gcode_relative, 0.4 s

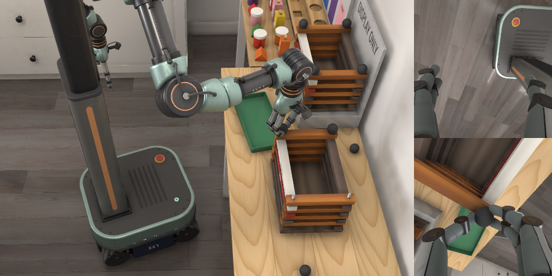R 389 -448 982, -1 0 -100, -96 -29 1, 18, tips 0 -18 144, 12 17 145, -12 17 145. L 0 300 677, 0 0 -100, 0 -100 0, 126, tips 0 75 145, 12 -74 147, -12 -74 147. Base. Camera -159 -1225 2044, 24 59 -77, 93 -36 1

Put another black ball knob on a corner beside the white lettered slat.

T1 G91 G1 X0.9 Y0.9 Z-0.9 A0.0 B0.0 C0.0 S23.0
T1 M100 (thumb) 0.0 -29.1 13.4
T1 M100 (index) 0.0 25.3 9.6
T1 M100 (middle) 0.0 23.2 8.1
